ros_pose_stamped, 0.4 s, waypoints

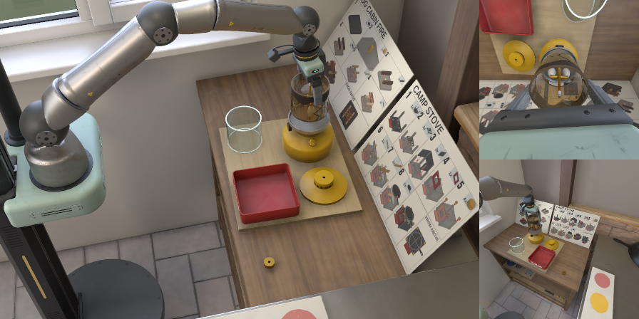R 727 61 1038, 11 1 -99, -10 100 0, 103. Base. Camera 329 -1199 2209, 10 66 -74, 98 -20 -5
pose: {position: {x: 0.7275, y: 0.0612, z: 1.0382}, orientation: {x: -0.048, y: 0.997, z: 0.003, w: 0.055}}
gripper: {position: 0.1028}
base: {forward: 0.0000, left: 0.0000, turn_left: 0.000}

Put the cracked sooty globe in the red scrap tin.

pose: {position: {x: 0.7192, y: 0.0529, z: 1.1414}, orientation: {x: -0.048, y: 0.997, z: 0.003, w: 0.054}}
gripper: {position: 0.0998}
base: {forward: 0.0000, left: -0.0001, turn_left: 0.000}
